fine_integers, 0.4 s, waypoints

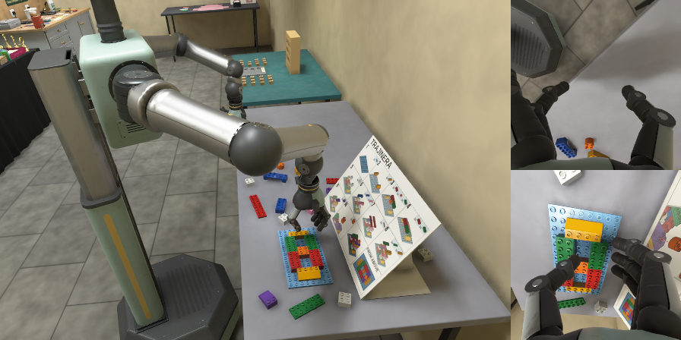R 450 -394 827, 1 0 -100, 99 -10 1, 44, tips 0 -31 144, 23 30 147, 0 30 146, -23 30 146. L 475 259 820, 0 1 -100, 92 39 0, 76, tips 0 48 145, 23 -102 129, 0 -46 146, -23 -101 131. Base. Camera 38 -1030 1558, 30 77 -57, 91 -40 -6
45015,-39425,82709,23219,20987,124,4397,0,-3143,14440,2303,3037,14662,0,3024,14632,-2303,3009,14616,47516,25933,81998,-17260,-26206,-128,7625,0,4761,14455,2303,-10228,12925,0,-4634,14619,-2303,-10051,13108,0,0,0

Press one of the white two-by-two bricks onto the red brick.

44994,-38808,83032,22568,21864,58,4424,0,-3250,14421,2303,3067,14591,0,3007,14630,-2303,3079,14608,47545,25922,81979,-17256,-26199,-120,7620,0,4781,14453,2303,-10176,12981,0,-4671,14620,-2303,-10357,12805,13,-23,1
